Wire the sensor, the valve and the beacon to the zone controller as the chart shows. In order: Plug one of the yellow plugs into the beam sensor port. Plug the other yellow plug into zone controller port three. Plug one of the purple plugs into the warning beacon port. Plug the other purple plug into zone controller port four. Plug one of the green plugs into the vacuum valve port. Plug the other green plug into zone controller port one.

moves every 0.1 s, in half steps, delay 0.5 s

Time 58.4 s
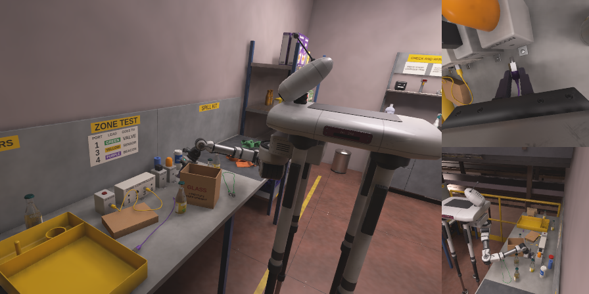C519 R451660576452586482547542578017e567625590

R495498510
R495498508
R493500509
R492504507
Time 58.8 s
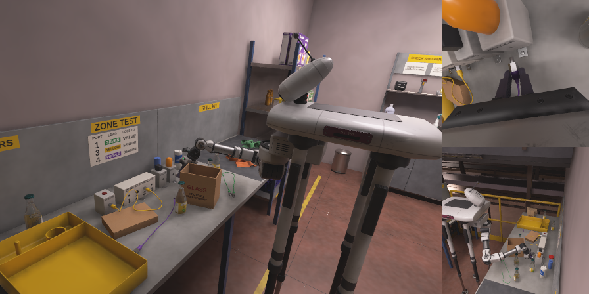C519 R451660577452586482547542578017e567625591

R492506505
R490506503
R490502505
R490500505
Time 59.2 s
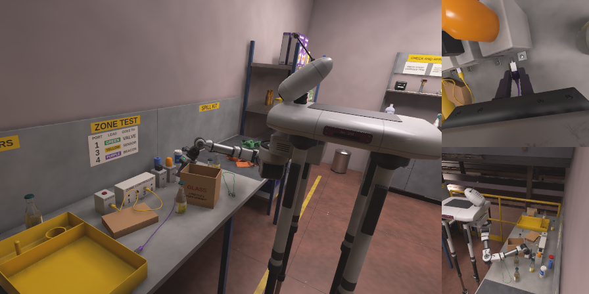C519 R449659579452586482547543578017e566625591

R490498507
R489498509
R487500509
R485500511
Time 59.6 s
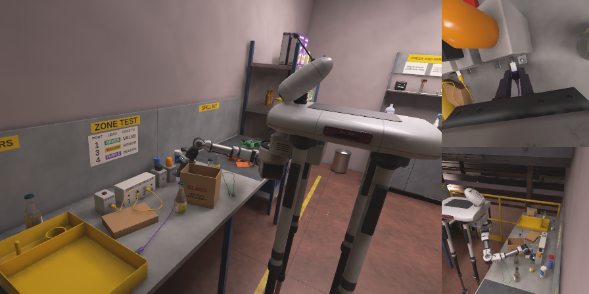C519 R447660580452586482547543578017e564625591

R481500511
R479500514
R477500516
R477500514
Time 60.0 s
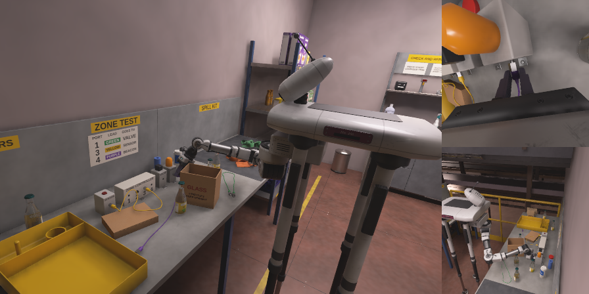C519 R446660580453586481547543577017e562624591

R473500516
R473500516502504506500
R473500516
R473500516
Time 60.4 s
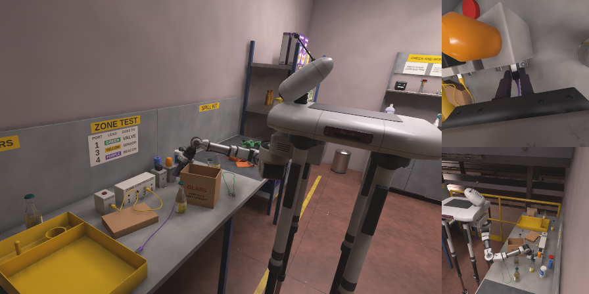C519 R445660581454587480547542578018e560624591

hold
R483500511
R498504500500500500500
hold
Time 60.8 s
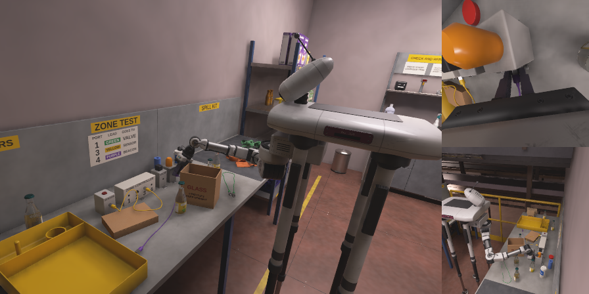C519 R444660582455587480547542578018e558623591

hold
hold
hold
hold
